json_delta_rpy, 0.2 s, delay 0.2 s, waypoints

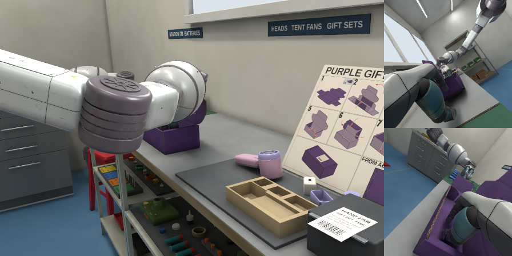R 741 -34 26, 0 10 -100, 2 100 10, 9, tips 21 38 153, 23 79 155, 8 55 93. L 743 262 66, -1 -63 -78, 2 78 -63, 33, tips 21 -21 153, 22 -94 155, 9 -55 93. Base. Camera 283 -1086 368, 44 86 -26, 88 -47 -6

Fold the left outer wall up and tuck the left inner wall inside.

{"right": {"position": {"x": -0.4, "y": -0.3, "z": -6.5}, "rotation": {"roll": 0.5, "pitch": 0.1, "yaw": 0.1}, "grip": 0.11, "thumb": {"thumb_x": 0.2, "thumb_y": -4.2, "thumb_z": 0.7}, "index": {"index_x": -0.5, "index_y": 0.3, "index_z": 0.0}, "middle": {"middle_x": 0.0, "middle_y": -0.1, "middle_z": 0.2}}, "left": {"position": {"x": 0.9, "y": -16.8, "z": -2.8}, "rotation": {"roll": 0.0, "pitch": 0.3, "yaw": -0.2}, "grip": 0.28, "thumb": {"thumb_x": -0.1, "thumb_y": -0.3, "thumb_z": 0.0}, "index": {"index_x": 0.4, "index_y": 0.0, "index_z": 0.0}, "middle": {"middle_x": 0.0, "middle_y": 0.0, "middle_z": 0.1}}, "base": {"forward": 0.0, "left": 0.3, "turn_left": 0.0}}
